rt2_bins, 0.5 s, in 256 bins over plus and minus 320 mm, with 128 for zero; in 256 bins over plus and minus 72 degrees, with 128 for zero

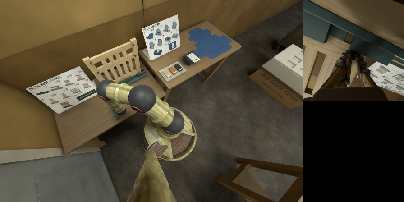R 683 157 75, 99 -11 1, 10 88 -47, 11. Base. Camera 22 158 955, 30 -25 -92, -63 -77 0

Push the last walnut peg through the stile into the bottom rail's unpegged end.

0 128 128 128 128 128 128 204 128 128 128
